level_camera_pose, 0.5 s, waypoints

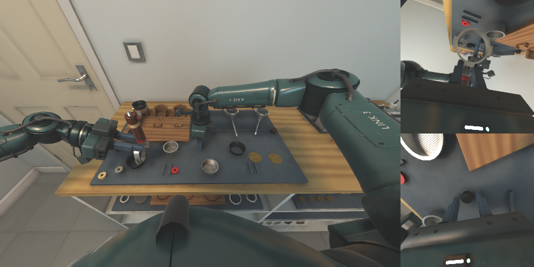R 1 418 370, 0 100 -1, 15 0 99, 39. L -183 305 266, 89 43 13, -14 -1 99, 20. Base. Camera 457, 0 70 72, 100 0 0
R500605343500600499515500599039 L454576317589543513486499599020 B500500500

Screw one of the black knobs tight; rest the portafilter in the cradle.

R500607343500600500516500599000 L454576317589543513486499599000
